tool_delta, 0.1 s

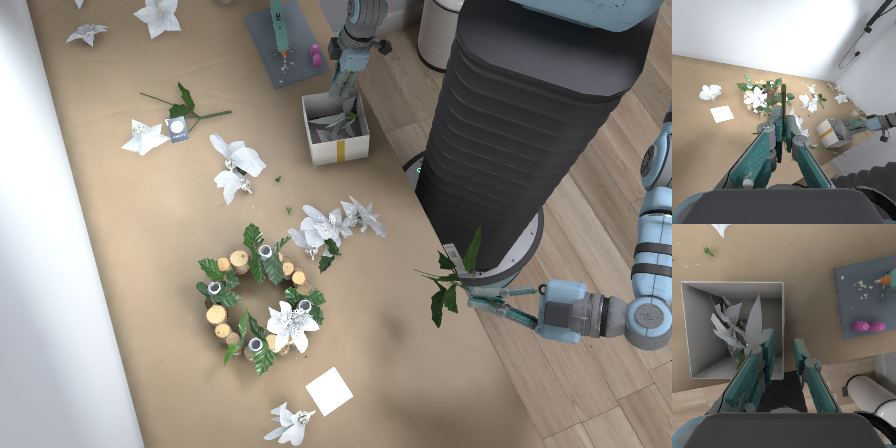R -8 1113 807, -25 97 -5, -18 1 98, 24. L 217 902 252, -89 38 27, 8 -45 89, 2. Camera 1230, -1 92 39, 100 1 0

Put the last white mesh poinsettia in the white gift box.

R501500475500500500500 L500500500500500500498
